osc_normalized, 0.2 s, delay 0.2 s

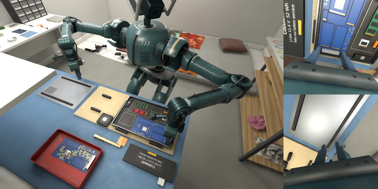R 401 -237 91, 1 0 -100, -51 -86 -1, 30. L 369 397 39, 0 0 -100, -97 -26 0, 64. Base. Camera 688 481 637, -54 -42 -73, -62 78 0

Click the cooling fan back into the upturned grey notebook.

[0.000, 0.000, 0.000, 0.000, 0.000, 0.000, 0.45, 0.002, -0.005, 0.056, 0.000, 0.000, 0.000, -0.17, 0.000, 0.000, 0.000]
